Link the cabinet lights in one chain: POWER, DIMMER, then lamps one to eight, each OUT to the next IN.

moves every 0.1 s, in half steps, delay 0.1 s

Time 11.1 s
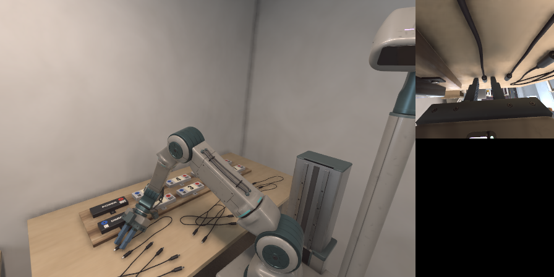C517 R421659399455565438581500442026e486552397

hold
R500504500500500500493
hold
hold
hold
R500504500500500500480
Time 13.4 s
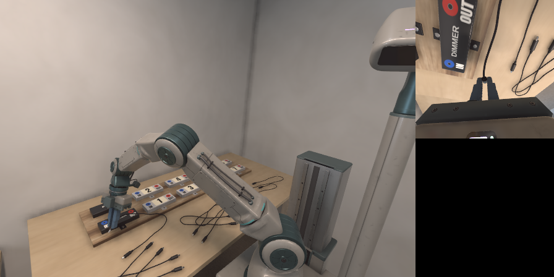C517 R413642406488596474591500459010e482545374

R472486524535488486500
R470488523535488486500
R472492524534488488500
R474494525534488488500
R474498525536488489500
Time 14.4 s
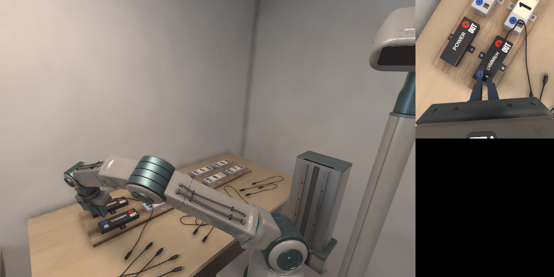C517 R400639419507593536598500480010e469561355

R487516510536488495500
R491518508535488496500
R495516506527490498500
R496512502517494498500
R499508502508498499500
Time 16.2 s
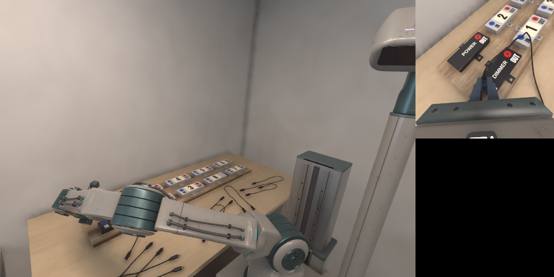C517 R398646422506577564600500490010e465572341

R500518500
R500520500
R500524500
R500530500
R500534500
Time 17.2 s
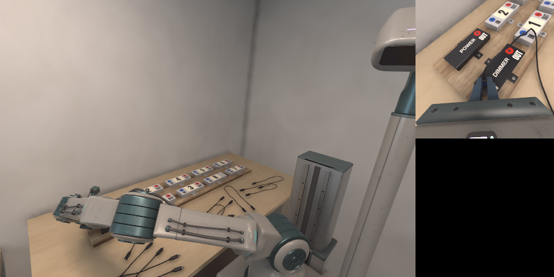C517 R398651422506575565600500491010e464576341

R501502498
R501498498
hold
hold
R500502500
hold
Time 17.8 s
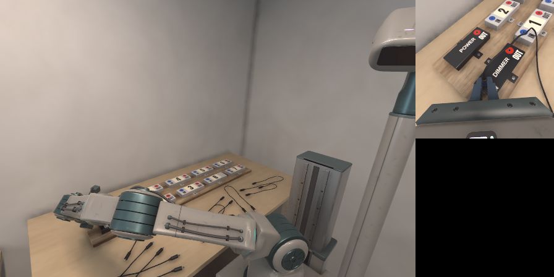C517 R398651422506577564600500491010e465575341

hold
hold
R501502498500500500516
hold
R500500500
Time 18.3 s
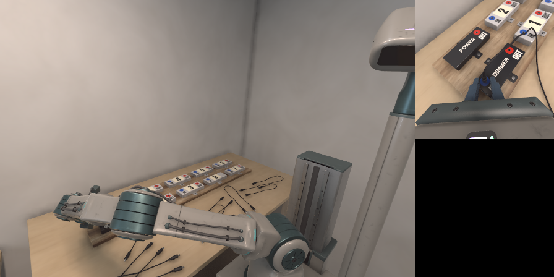C517 R398651422506577564600500490026e464575341

hold
R500496497
R501482486
R501468476497500500500
R502462471487500500500
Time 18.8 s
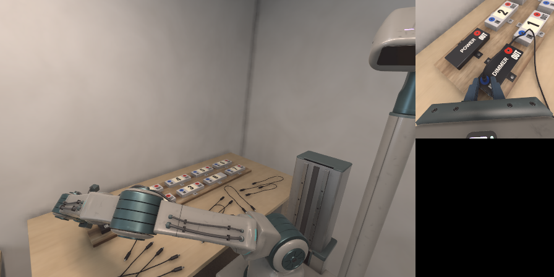C517 R398648420506577564600500491026e465574341

R505462474476502502500
R510468477468502503500
R512474477464502505500
R516480479462502504500
R521482478460502503500
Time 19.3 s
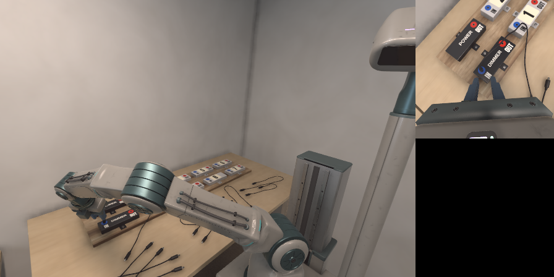C517 R400639413504590543599500489026e470561346

R525486476459500504500
R528490476461500506500
R534496475462502504500
R538500473462502504500
R540504473461502506500
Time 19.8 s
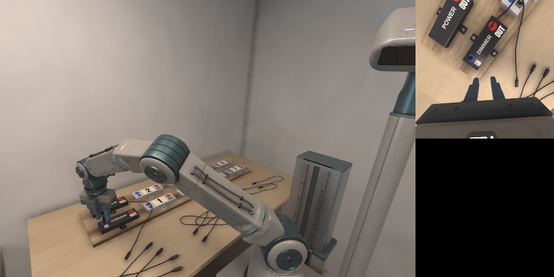C517 R407636407501600509599500488026e477549358

R543508472459502504500
R546514472460502503500
R547518470462500504500
R550522470461500506500
R549526472461502506500
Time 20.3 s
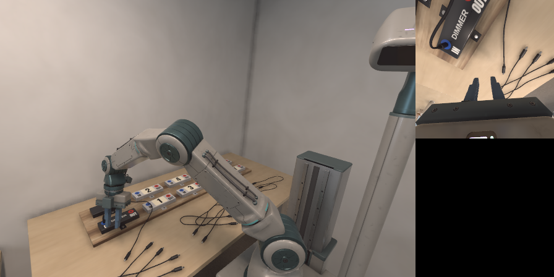C517 R419638399496596474599500488026e484541369

R546532475462502504500
R542536474462502504500
R540540477461500506500
R534542481461500506500
R529546484461502506500
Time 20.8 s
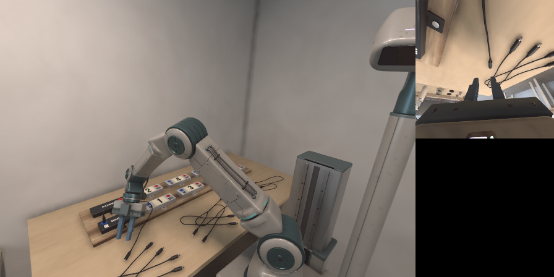C517 R430646392492581442599500486026e487542381

R521544488465502504500
R511534496475500504500
R503522500483500502500
hold
R501504498
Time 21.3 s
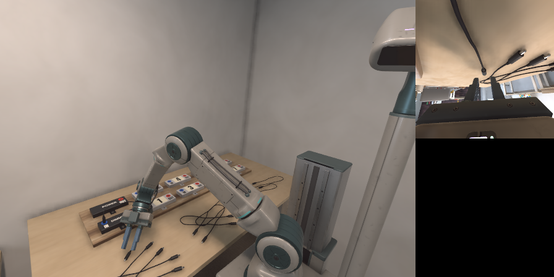C517 R434655391489564424599500485026e484552394

hold
hold
R498510496
R497520490
R497524490500498500500
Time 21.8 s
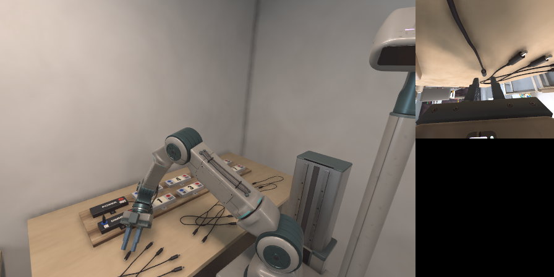C517 R434656390489564424599500485026e484552394

R501524496
R500518500
R500514500
hold
hold
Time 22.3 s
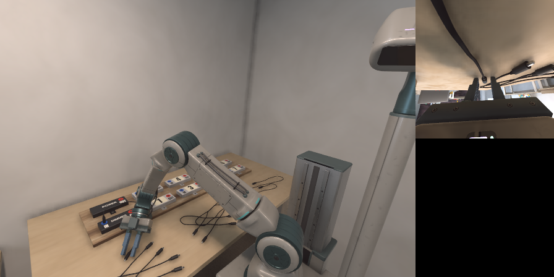C517 R434660389489564424599500486026e482556395

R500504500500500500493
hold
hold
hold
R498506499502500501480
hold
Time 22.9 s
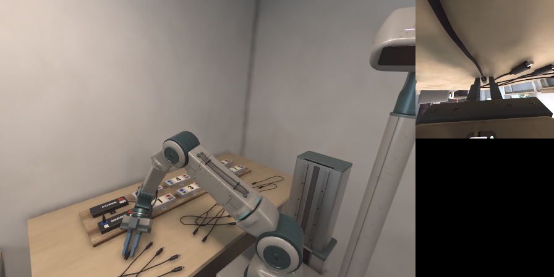C517 R434660389489564424599500486020e482556395

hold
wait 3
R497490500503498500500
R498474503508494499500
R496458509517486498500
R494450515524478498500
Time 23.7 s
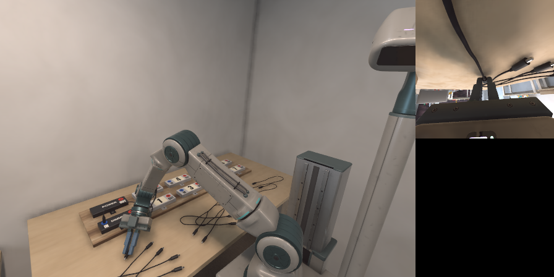C517 R433657389491566425599500488011e483554394

R489450522526474499500
R487454528527472500500
R484458535527472500500
R483462540526472502500
R479466544526472505500
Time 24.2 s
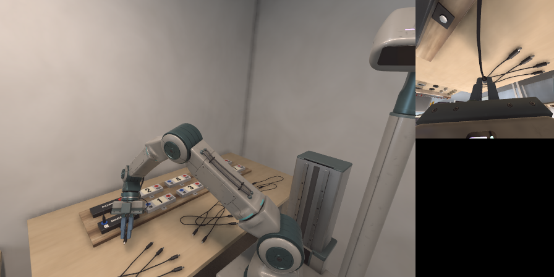C517 R431645396506582443599500511011e484547385

R477468548528472506500
R476470552527472508500
R475474556527474508500
R474478561526474509500
R472480561524472511500
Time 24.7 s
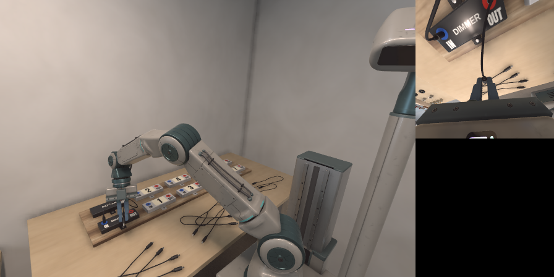C517 R424636409513593466593500536011e483547381

R470482563525472514500
R471486566525472514500
R471490566524474515500
R470492567524474515500
R470494567522472517500
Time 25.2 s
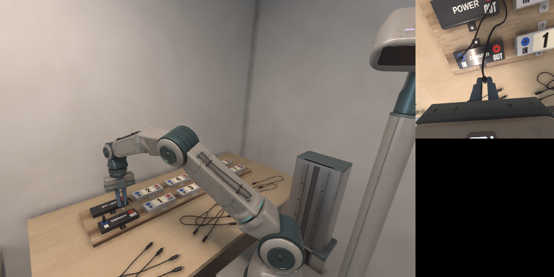C517 R417631426507599490582500558011e482549382

R469498564521472518500
R470502563520472520500
R472504561520474520500
R473506560519474522500
R472510557516472522500
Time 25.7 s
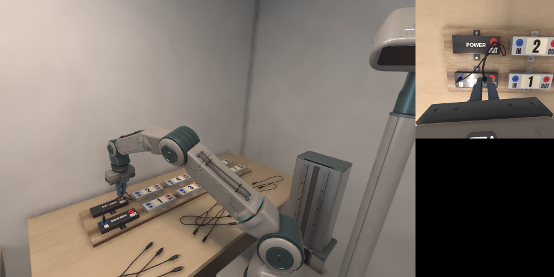C517 R409631443490599509565500576011e482550386

R475514554515472524500
R477516550515472524500
R481518546514474525500
R482522541511474526500
R485528536511472526500
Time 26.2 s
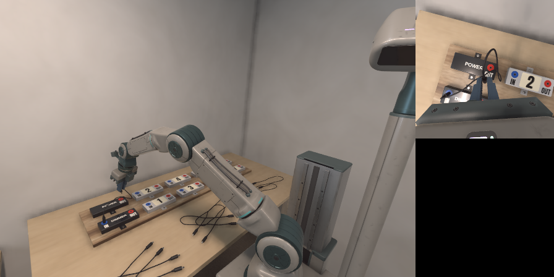C517 R402634457466593516543500590011e486550395

R487532530509472524500
R490534523508472526500
R492534517505474526500
R496528509504480521500
R498522503503488512500
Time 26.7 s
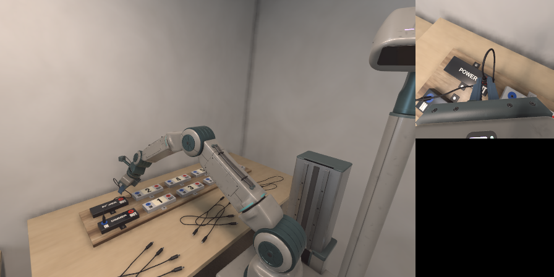C517 R398642464442581512520500598011e496554412

R498510499501494506500
hold
hold
hold
R497508498
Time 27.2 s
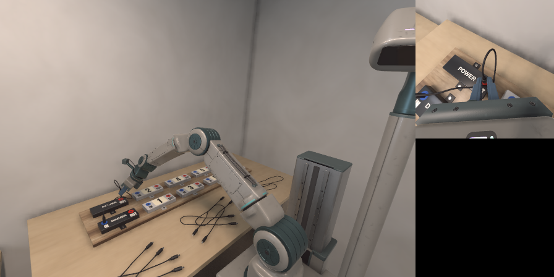C517 R398644464437577509514500599011e500556417

R495512496
R495514496
R498514499
R500516500
R500520500
